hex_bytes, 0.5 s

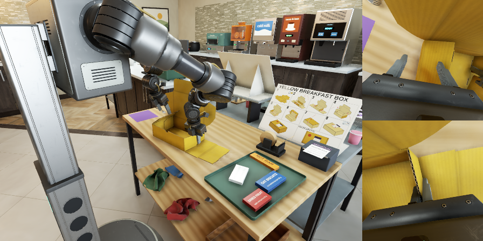R 83 550 951, 18 96 22, 75 1 -66, 2. L -108 430 1117, 29 91 31, 72 1 -69, 73. Base. Camera 1349, -1 41 91, 100 2 0

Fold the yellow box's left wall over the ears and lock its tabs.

800800800800800800FFF7577F49667F480D7F72D9800800800
